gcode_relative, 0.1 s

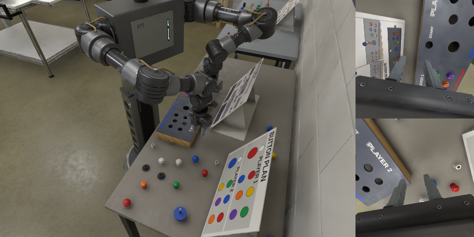R 462 -3 115, 0 1 -100, 98 18 0, 40. L 344 178 152, 0 1 -100, -94 -34 -1, 40. Base. Camera 959 -513 907, -56 43 -70, 62 78 -1

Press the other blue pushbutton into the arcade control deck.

T1 G91 G1 X0.0 Y0.5 Z0.0
M100 (base) 8.0 -0.1 -1.6
